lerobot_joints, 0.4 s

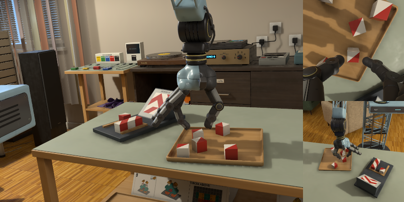R joints 50 48 26 104 -30 37 -116, 620 -330 64, -2 3 -100, -32 95 4, 41, tips 0 -33 176, 30 124 157, 0 31 178, -30 125 157. Torso joints 527. Camera -309 -526 380, 91 33 -25, 32 -94 -9
{"j1.pos": 50.1, "j2.pos": 47.8, "j3.pos": 25.6, "j4.pos": 103.9, "j5.pos": -30.0, "j6.pos": 37.1, "j7.pos": -115.9, "grip.pos": 27, "thumb_x.pos": 0.0, "thumb_y.pos": -33.5, "thumb_z.pos": 176.0, "index_x.pos": 30.3, "index_y.pos": 124.5, "index_z.pos": 156.6, "middle_x.pos": 0.0, "middle_y.pos": 31.2, "middle_z.pos": 178.1, "ring_x.pos": -30.3, "ring_y.pos": 124.6, "ring_z.pos": 157.1, "t1.pos": 527.0}

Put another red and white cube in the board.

{"j1.pos": 49.6, "j2.pos": 49.7, "j3.pos": 24.5, "j4.pos": 104.0, "j5.pos": -31.0, "j6.pos": 34.4, "j7.pos": -115.2, "grip.pos": 27, "thumb_x.pos": 0.0, "thumb_y.pos": -33.9, "thumb_z.pos": 175.9, "index_x.pos": 30.3, "index_y.pos": 124.0, "index_z.pos": 157.0, "middle_x.pos": 0.0, "middle_y.pos": 31.6, "middle_z.pos": 178.1, "ring_x.pos": -30.3, "ring_y.pos": 124.7, "ring_z.pos": 157.3, "t1.pos": 527.1}
